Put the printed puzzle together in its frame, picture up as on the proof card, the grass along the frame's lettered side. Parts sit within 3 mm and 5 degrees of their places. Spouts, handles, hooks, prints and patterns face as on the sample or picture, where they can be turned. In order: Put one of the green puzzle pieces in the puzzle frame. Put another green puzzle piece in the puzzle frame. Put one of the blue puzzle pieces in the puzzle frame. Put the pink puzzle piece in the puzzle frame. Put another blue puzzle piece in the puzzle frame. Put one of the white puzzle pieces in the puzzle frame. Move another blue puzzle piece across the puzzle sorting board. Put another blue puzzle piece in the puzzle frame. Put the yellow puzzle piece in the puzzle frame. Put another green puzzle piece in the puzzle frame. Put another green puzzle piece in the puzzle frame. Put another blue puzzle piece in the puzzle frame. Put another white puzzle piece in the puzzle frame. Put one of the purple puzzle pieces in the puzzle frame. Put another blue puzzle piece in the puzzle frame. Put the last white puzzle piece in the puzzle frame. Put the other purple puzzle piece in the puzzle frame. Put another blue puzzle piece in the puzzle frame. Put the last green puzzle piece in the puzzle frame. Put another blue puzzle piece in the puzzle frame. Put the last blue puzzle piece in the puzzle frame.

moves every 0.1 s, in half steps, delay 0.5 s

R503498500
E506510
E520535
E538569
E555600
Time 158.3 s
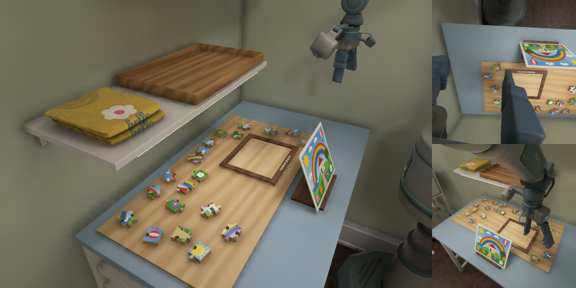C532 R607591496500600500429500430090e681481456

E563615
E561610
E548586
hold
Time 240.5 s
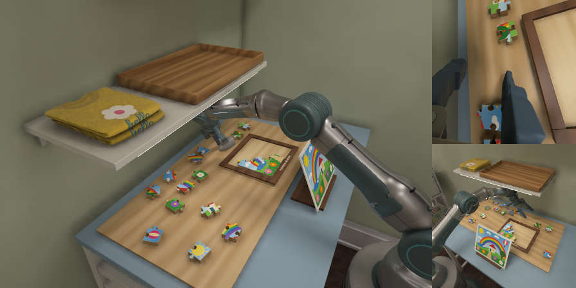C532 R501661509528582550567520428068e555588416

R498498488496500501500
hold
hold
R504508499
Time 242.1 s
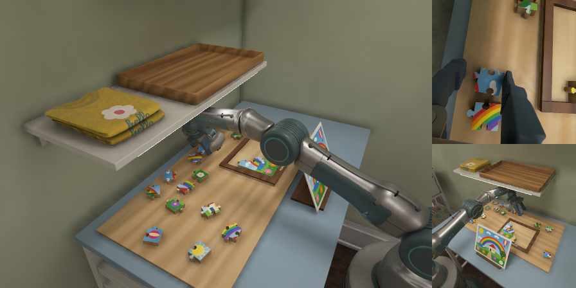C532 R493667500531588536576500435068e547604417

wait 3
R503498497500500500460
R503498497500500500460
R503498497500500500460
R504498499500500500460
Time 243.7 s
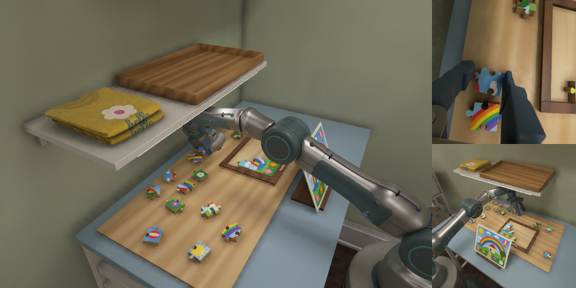C532 R493666500531588537576500435056e548603417

R528494462521516485500
R540494446525524486500
R554490421526534492500
R565492400523540499500
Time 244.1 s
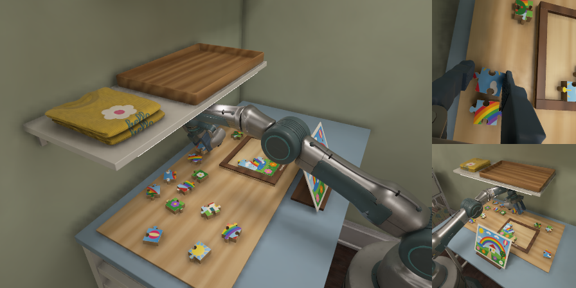C532 R494660499533587538576500434056e548601416

R573490385518546506500
R574490379513548513500
R572492377507552519500
R570492376501554521500
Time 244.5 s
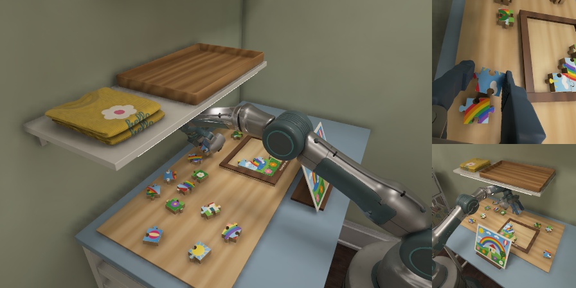C532 R501659488547576545564506423056e548589407

R564492383497554524500
R556494389493554523500
R545496401492552522500
R535496409489550519500
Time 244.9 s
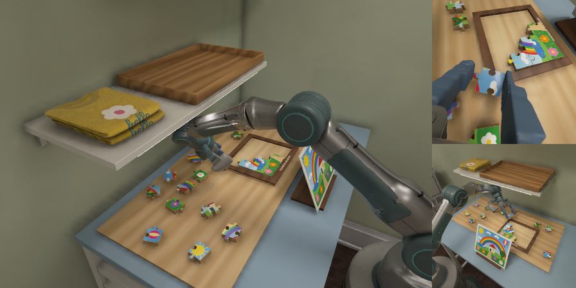C532 R516658464554575537535520409056e556571396

R524496419488548516500
R516498427487548513500
R505502436485548511500
R493504445484548508500
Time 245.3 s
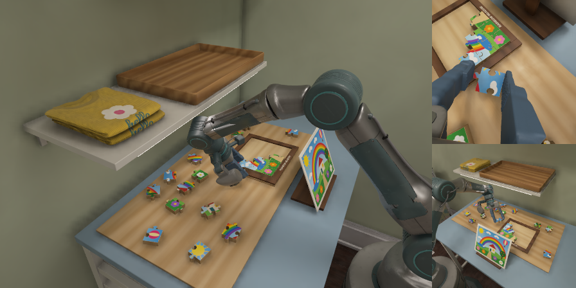C532 R527657441551584516496521402056e567558389

R479506459483546506500
R466508473483542503500
R461508492487530502500
R465506506491516502500
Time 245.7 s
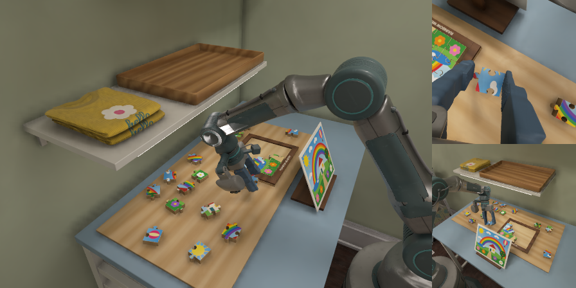C532 R531658426545589493462512408056e573553388

R478502508
R493498504498502501500
hold
hold
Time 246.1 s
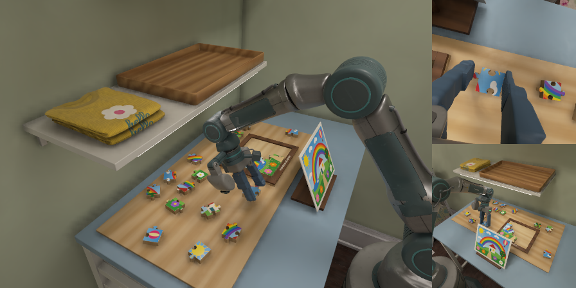C532 R526659420538588473439502421056e570557392

hold
hold
R501498502
hold
